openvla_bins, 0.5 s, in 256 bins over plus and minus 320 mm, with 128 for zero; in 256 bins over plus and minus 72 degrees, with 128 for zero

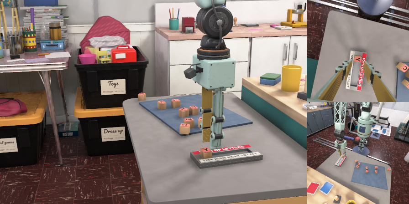R 171 104 1152, 2 96 29, -26 -28 92, 48. Base. Camera 1225, -2 -96 -29

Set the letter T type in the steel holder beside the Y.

122 106 164 127 95 118 70 128 128 128
